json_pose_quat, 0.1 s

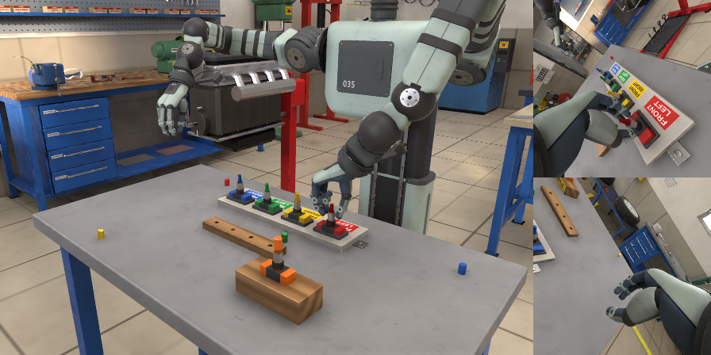R 431 -349 154, 0 1 -100, 97 26 0, 22, tips 12 22 104, 20 56 105, 5 57 105, -8 34 55. L 412 112 62, -1 0 -100, 1 100 0, 18, tips 13 -24 104, 20 -55 105, 5 -55 105, -8 -34 55. Base. Camera 1074 538 411, -70 -63 -34, -67 74 0
{"right": {"position": [0.431, -0.349, 0.154], "rotation": [0.004, -0.610, -0.793, -0.002], "gripper": 0.022, "thumb": [0.012, 0.022, 0.104], "index": [0.020, 0.056, 0.105], "middle": [0.005, 0.057, 0.105], "ring": [-0.008, 0.034, 0.055]}, "left": {"position": [0.412, 0.112, 0.062], "rotation": [0.006, -0.005, -1.000, -0.002], "gripper": 0.018, "thumb": [0.013, -0.024, 0.104], "index": [0.020, -0.055, 0.105], "middle": [0.005, -0.055, 0.105], "ring": [-0.008, -0.034, 0.055]}, "base": [0.000, 0.000, 0.000]}

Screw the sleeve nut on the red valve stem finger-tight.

{"left": {"rotation": [0.007, 0.220, -0.975, -0.001]}}
